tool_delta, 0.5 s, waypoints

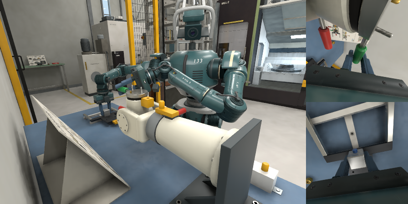R -312 370 942, 0 100 0, 75 0 66, 40. L -144 156 652, -92 32 -22, -26 -93 -26, 22. Base. Camera 417, -1 32 95, 100 4 0

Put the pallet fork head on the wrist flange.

R499501499500500500460 L500501499499500499520 B500500500
